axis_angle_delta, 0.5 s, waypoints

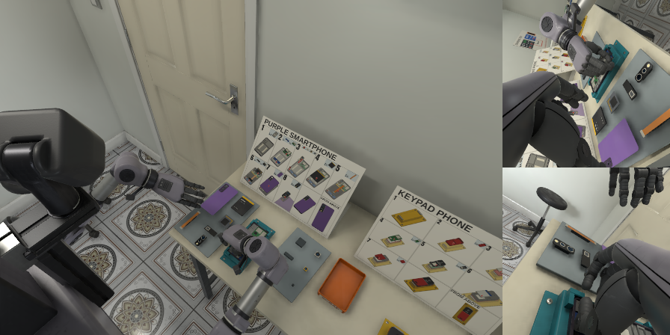R 463 -12 25, 0 22 -98, 18 96 21, 2, tips 16 35 107, 22 60 110, 5 44 74, -11 40 66, -27 38 60. L 469 189 143, 57 -1 -82, -10 99 -8, 96, tips 15 12 123, 26 -105 124, 5 -106 125, -16 -106 122, -40 -102 103. Base. Camera 142 -369 1021, 50 41 -76, 64 -77 1

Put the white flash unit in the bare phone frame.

right position: 0.2 -1.4 2.1; rotation: 0.34 0.94 -0.09 0.1; gripper: 0.4; thumb: -0.2 -0.1 0.2; index: 0.0 0.0 0.0; middle: 0.0 0.0 0.0; ring: 0.0 0.0 0.0; little: 0.0 0.0 -0.1
left position: -0.1 0.1 0.0; thumb: 0.0 0.0 0.0; index: 0.0 0.0 0.0; middle: 0.0 0.0 0.0
base: 0.0 0.0 0.0
